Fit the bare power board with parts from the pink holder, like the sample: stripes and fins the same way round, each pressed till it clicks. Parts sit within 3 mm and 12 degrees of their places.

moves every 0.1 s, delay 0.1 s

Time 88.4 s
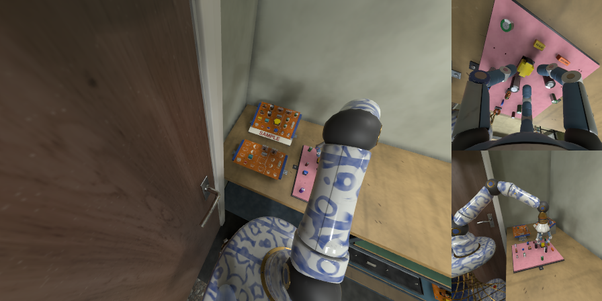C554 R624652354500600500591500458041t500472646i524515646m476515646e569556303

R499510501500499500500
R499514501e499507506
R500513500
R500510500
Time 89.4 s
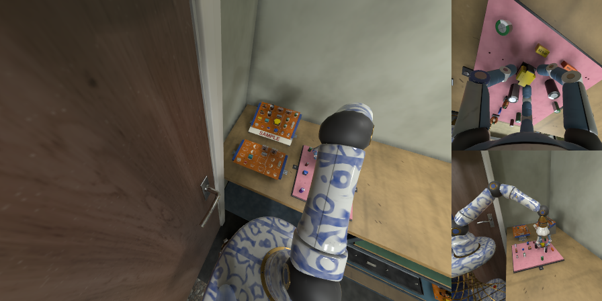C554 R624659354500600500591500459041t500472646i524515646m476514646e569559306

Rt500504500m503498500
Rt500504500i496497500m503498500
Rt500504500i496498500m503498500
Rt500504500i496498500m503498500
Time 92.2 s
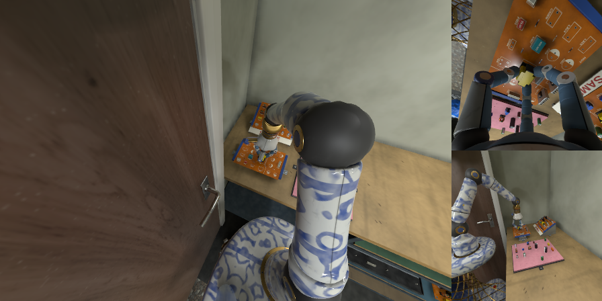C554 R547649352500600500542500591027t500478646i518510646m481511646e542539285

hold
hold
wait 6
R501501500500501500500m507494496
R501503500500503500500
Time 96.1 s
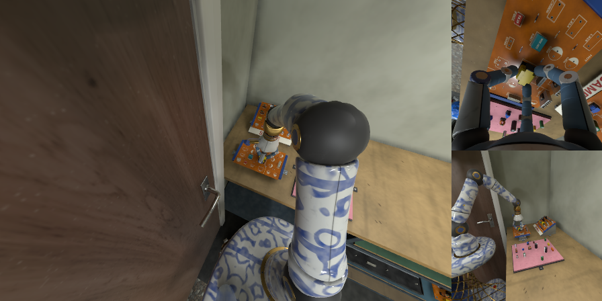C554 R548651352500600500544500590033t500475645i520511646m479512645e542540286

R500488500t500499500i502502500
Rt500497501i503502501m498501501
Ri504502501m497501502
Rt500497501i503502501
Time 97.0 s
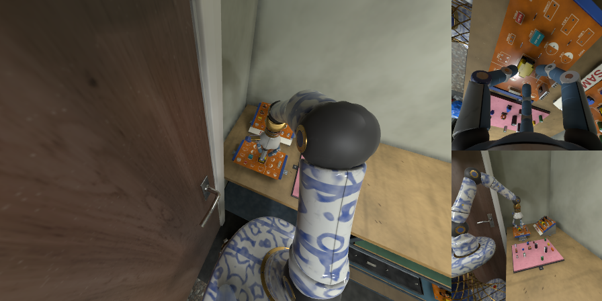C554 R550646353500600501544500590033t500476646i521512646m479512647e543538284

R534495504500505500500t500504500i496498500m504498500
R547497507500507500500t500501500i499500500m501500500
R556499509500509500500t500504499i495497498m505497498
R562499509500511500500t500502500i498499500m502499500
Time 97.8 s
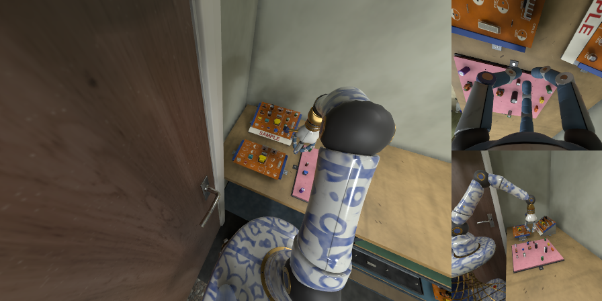C554 R592644359499600500565501576017t500483645i514508645m487508645e557544293

R564501509500513499500t500498501i503502502m497502502
R564505509501512500500
R560509509501510500500
R547516507501508499500
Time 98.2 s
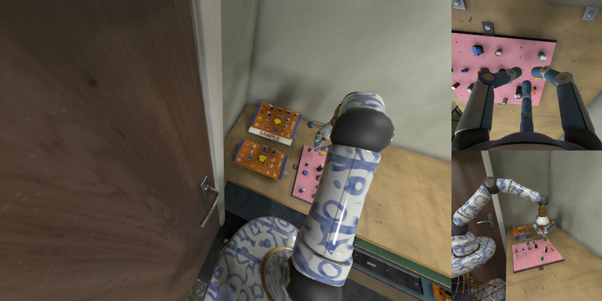C554 R619646363499600500578501563021t500481646i516509646m485509646e571554301

R531521505500506499500
R516518503
R506513501
R501506500
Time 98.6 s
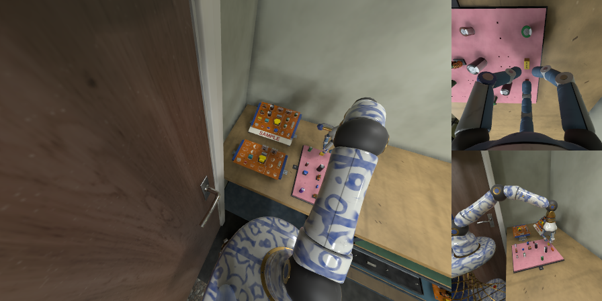C554 R631653365500600499582501558022t500481646i517509647m484509647e580565306

hold
hold
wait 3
R499505500
R498511500
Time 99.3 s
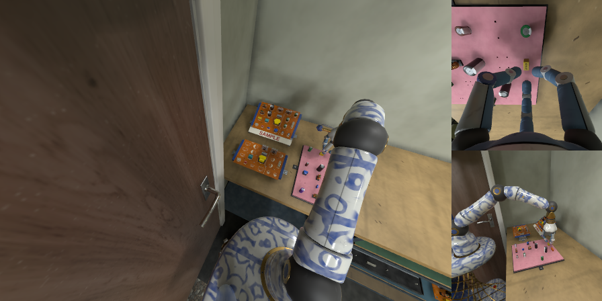C554 R631654365500600500582500558022t500481646i517509647m484509647e580565306

R498514500
R499514500
R500510500
R501505500
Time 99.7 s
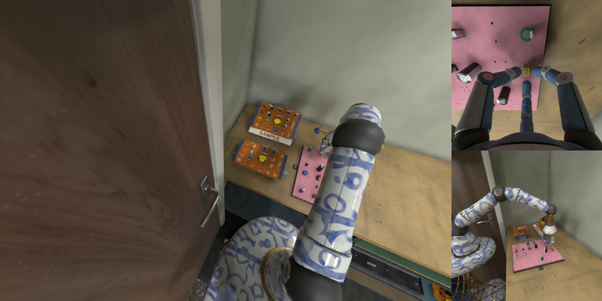C554 R630659365500600500582500558022t500481646i517509647m484509647e581567307

R500502500
hold
hold
hold
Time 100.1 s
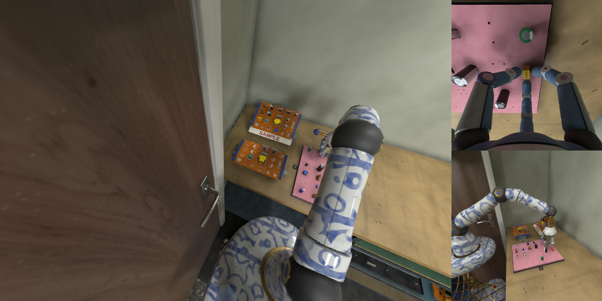C554 R630661365500600500582500558022t500481646i517509647m484509647e581567307

Rt500505500i496498500m505497500
hold
Rt500505500i495497500
Rt500505500i495497500m505497500
Rt500505500i495497500m505497500
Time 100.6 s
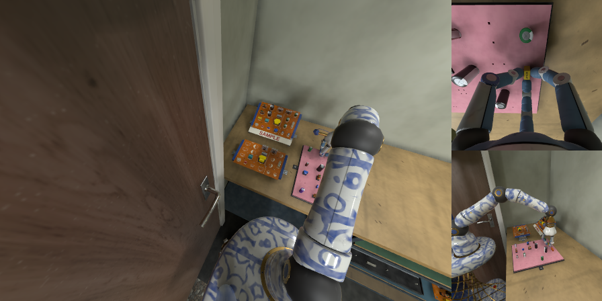C554 R630661365500600500582500558013t500485647i513508647m488507647e581567307

Rt500499500i500500499m505497500
Rt500503499i496498498m503499499
Rt500506497i492495496m506496496
Rt500508496i491494495m506496495
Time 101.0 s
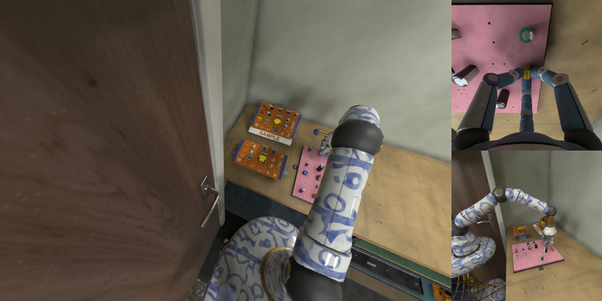C554 R630661365500600500582500558009t500486647i512507647m491505648e581567307

Rt500507497
R500496500i492494496
R500491500m506497497
R497481500501496500500i493494496
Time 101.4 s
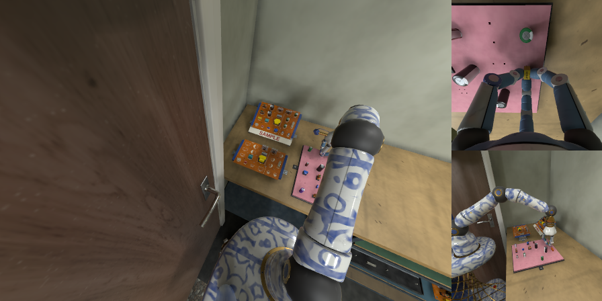C554 R630659365500600500582500558008t500487647i511507647m492504646e581567307

R492469499501490500500
R479464499500480500500
R461467499499468500500e476472487
R449476499499460500500t500507496i492493495m507496496
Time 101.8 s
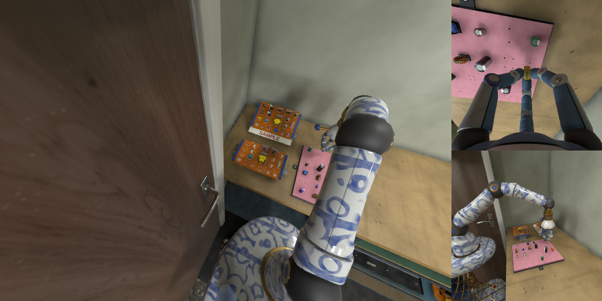C554 R624648365500600501568500573008t500487647i511507647m492505646e578560303

R446484498499456500500t500508496i491492495m508496496
R448491498499455501500t500509496i490492494m509495495
R450496498499456501500
R451498498499456501500
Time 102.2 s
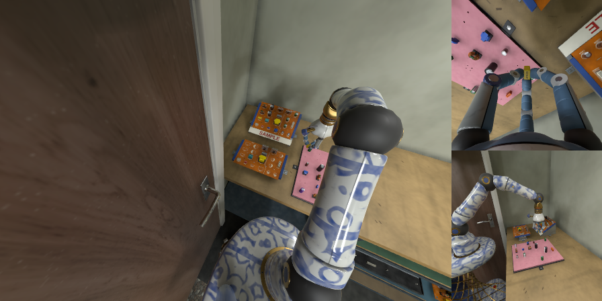C554 R602642364500600500511500599007t500488647i511507647m492505646e568549297

R452499499499455501500
R454500499499455501500
R455500499499456501500
R455499498500456501500
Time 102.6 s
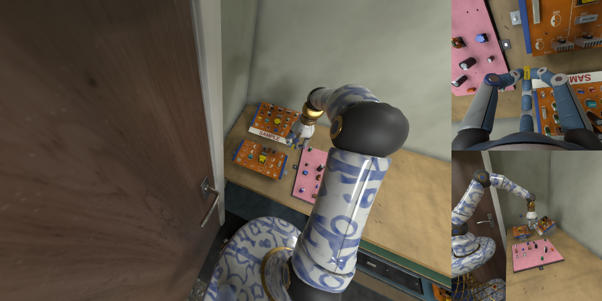C554 R582642363501600499449501586007t500488647i511507647m492505646e563544292

R455499498500456501500
R454500498499456501500
R452500499499456501500
R452500499499456501500
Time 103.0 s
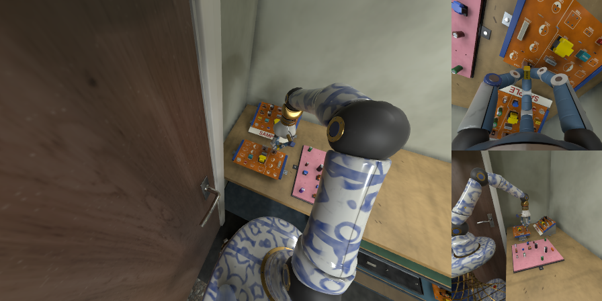C554 R560642362501600498405501531007t500488647i511507647m492505646e558541289

R450501499499455501500
R446503498499456502500i490491494m508496496e486502504
R443506498499457502500
R446511498500462501500
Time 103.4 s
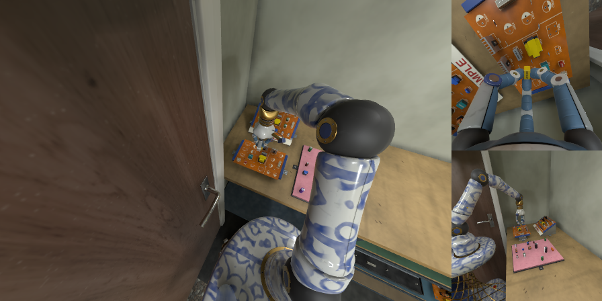C554 R538643361501600498405500468007t500488647i511507647m492505646e553542291

R457517499500472501500
R472518500500484501500
R485516501500493501500
R494510501
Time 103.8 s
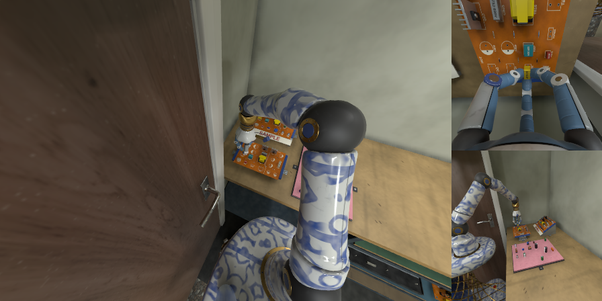C554 R525649360501600497418499443007t500488647i511507647m492505646e549545295

R499505500500500500500
R500502500
hold
hold
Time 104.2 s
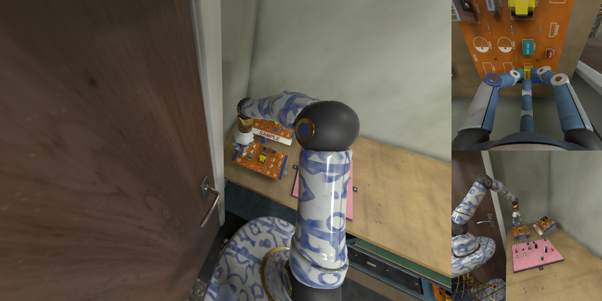C554 R524651361501600497418499442007t500488647i511507647m492505646e548547296

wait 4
Ri491491494m507496496
hold
hold
R500502500500501500500
R499503499500502500500
R498504500
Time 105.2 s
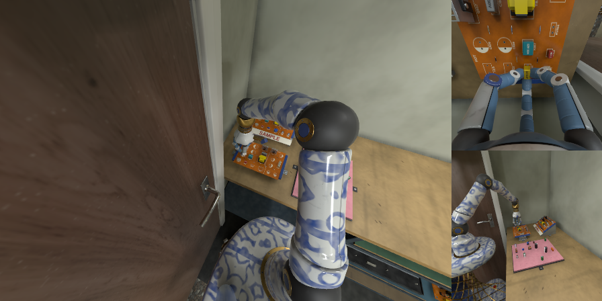C554 R524652361501600497417499444007t500488647i511507647m492505646e548547296

R498504500
R499503500
R500502500
R500501500
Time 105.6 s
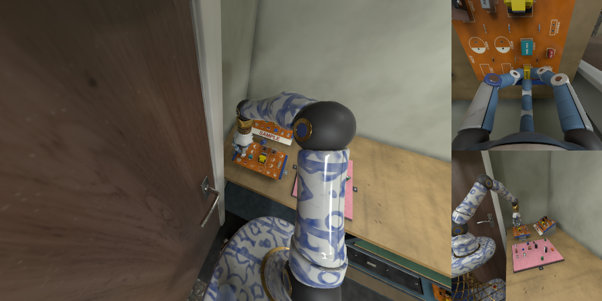C554 R523654361501600497417499444007t500488647i511507647m492505646e548548297

Rt501509495m506496496
hold
hold
R500501500t501516491i481485486m516490489
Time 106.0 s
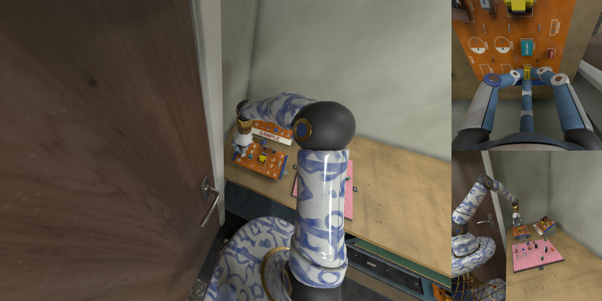C554 R523654361501600497417499444007t500488647i511507647m492505646e548548297

R500502500t501526483i470479474m527483477
R500504500t501531477i464476465m533480468
R501506500t501531478m532481469
R501507500t501530478
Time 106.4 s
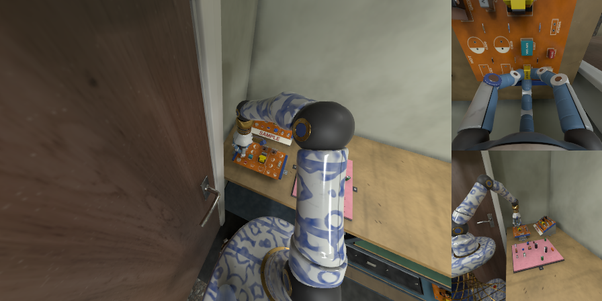C554 R523655361501600498417499444004t500489645i510506646m494504645e548548298

R501508500t501530478i465476465m531481470
Rt501530479
Rt500529480i464479466m533481467
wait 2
R500504500t500516491i479487486m519489486
R500501499t500499500i500499500m500499500
R501500499i501500500m499500500
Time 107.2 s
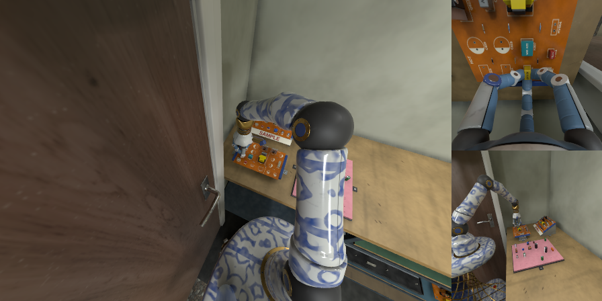C554 R523654361501600497417499444006t500489646i511507646m494504645e548548298

Rt500499500i501500500m499501500
R501501500t500499499i501501499m499501499
Rt500498499i501501499m499501499
Rt500497500i503501500m498501500
R500499500t500497500m498501500
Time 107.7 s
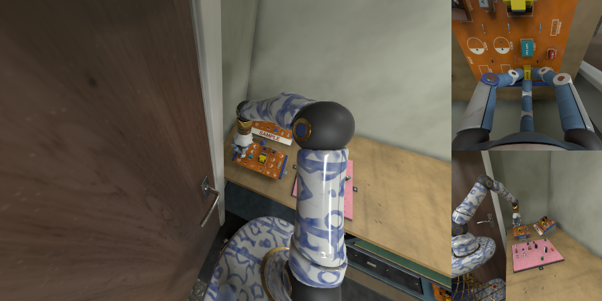C554 R523655361501600497417499444010t500486645i513509646m491506645e548548298

R500494500t500499500i501500500
R501488500m497502500
R509481498500502500500t500500501i501500500m496502501
R520477497500505500500t500499501m496502501
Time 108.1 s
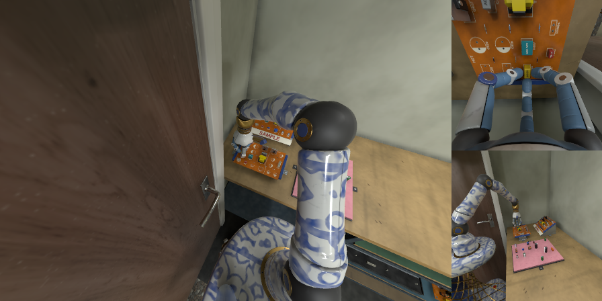C554 R524651361501600497417499444015t500484645i514509646m489507645e549546295

R537479494500511500500m497501501
R552486492500516500500t500499501m498501501
R562492490500522500500
R567496489501525499500t500499500
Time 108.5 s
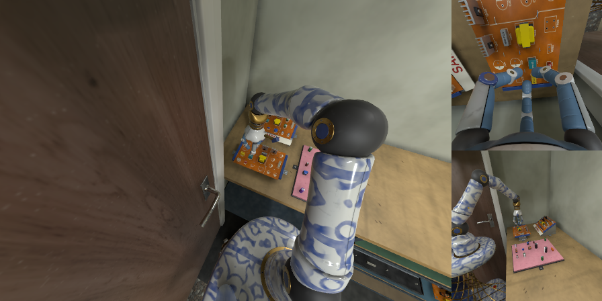C554 R537644359500600498410499456019t500483646i515509646m486509646e554542290

R567498489500527499500
R567499489500528499500
R568501490500528500500
R567502490501527500500
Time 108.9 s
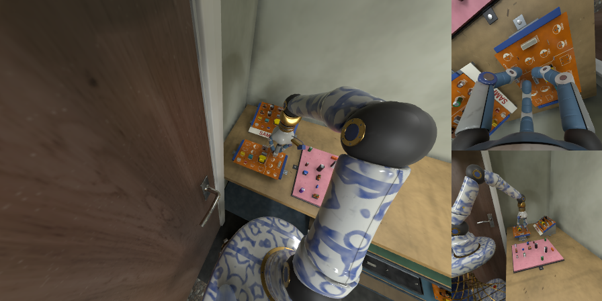C554 R566643355500600499400500494020t500482646i515509646m485509646e562539285

R566506490501526499500
R563510490500523499500
R552517492500518500500
R538520494500513500500e513511510
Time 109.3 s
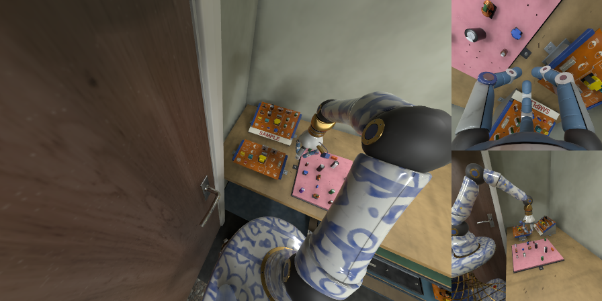C554 R597646350499600500406499534020t500482646i515509646m485509646e573541285

R521518497500507499500
R508513499
R502507500
hold
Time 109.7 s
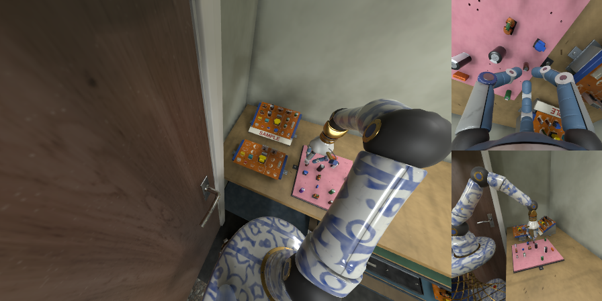C554 R605653349500600500409500542020t500482646i515509646m485509646e575544288

hold
hold
hold
R500506499
R500511499
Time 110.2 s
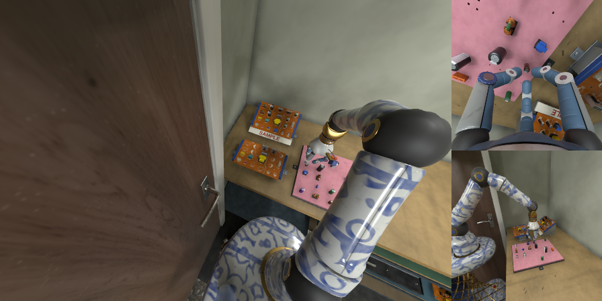C554 R605653349500600500409500542020t500482646i515509646m485509646e575544288

R500514500
R500513500
R500510500
R500505500
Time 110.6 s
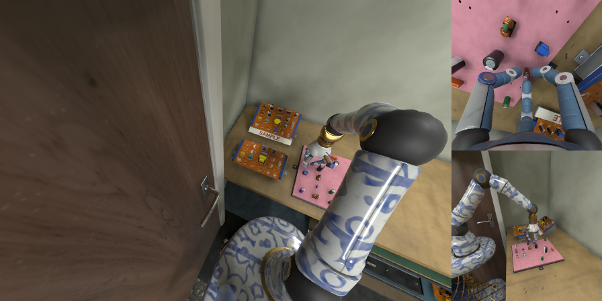C554 R605659349500600499409500542020t500482646i515509646m485509646e576546290

hold
R500500500
R500500500
hold
Rt500502500i498499500m502499500
Rt500504500i497498500m504497500
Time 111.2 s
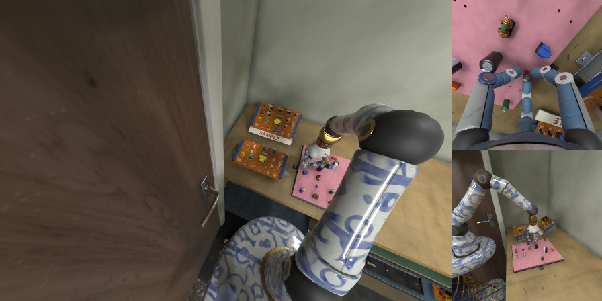C554 R605660349500600500409500542020t500482646i515509646m485509647e577547291

Rt500504500i497498500
Rt500504500i496498500m504497500
Rt500504500i496498500m505498500
Rt500502500i496498500m501500500
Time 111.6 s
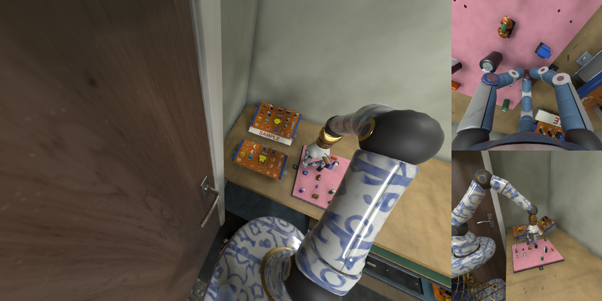C554 R605660349500600500409500542011t500486646i512507646m489506647e577547291

Ri498499499m503498498
Rt500505497i494496496m507495495
R500499500t500506496i493495495m510494494
R500495500t500505497i494496496m507496496
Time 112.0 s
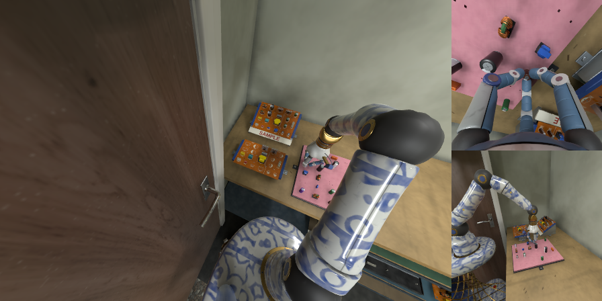C554 R605660349500600500409500542009t500487646i511506646m490506646e577547291

R500488500500501500500i495497497
R498481499500507500500
R496476498500514500500
R492477497500522500500
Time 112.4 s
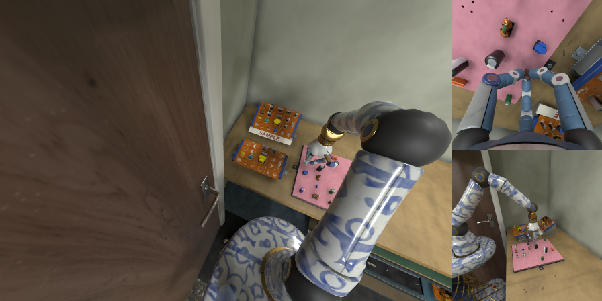C554 R604654349500600500412500548009t500487646i511506646m490506646e575545289

R488481496500529500500
R485486495500534500500
R483489494500537500500t500506498i493496497m508495496
R482492494500539500500t500506497i492496496m509495495
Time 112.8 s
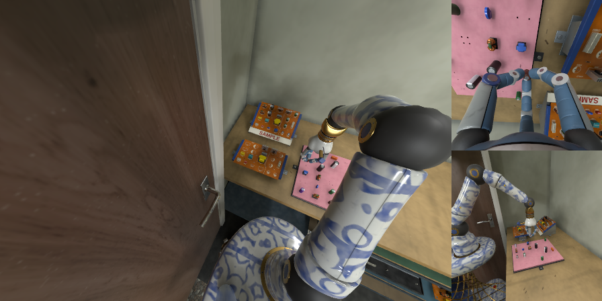C554 R599647347500600500440500580009t500487646i511506646m490506646e569540285

R481494494499542500500t500507497i491495495
R481495494499543500500
R481496494500542500500m509494495
R481498493500542500500
